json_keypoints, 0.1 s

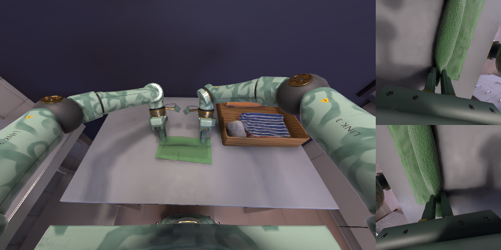R 464 -71 825, -47 4 -88, 88 -3 -47, 14. L 470 113 826, -47 -13 -87, -88 3 47, 12. Base. Head 0 52. Camera 153 0 1337, 62 0 -79, 0 -100 0
{"right": {"points": [519.5, -75.9, 931.0, 448.7, -70.2, 832.8, 478.4, -71.3, 817.1]}, "left": {"points": [526.8, 128.2, 930.6, 455.8, 113.2, 833.6, 484.4, 112.2, 818.3]}, "base": [0.0, 0.0, 0.000], "head": [0.000, 0.908]}

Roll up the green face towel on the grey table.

{"right": {"points": [506.0, -75.2, 946.0, 453.0, -70.2, 837.3, 483.1, -71.3, 827.2]}, "left": {"points": [513.9, 129.5, 945.1, 461.3, 113.4, 837.5, 489.3, 112.4, 828.0]}, "base": [0.0, -0.1, 0.000], "head": [0.002, 0.907]}
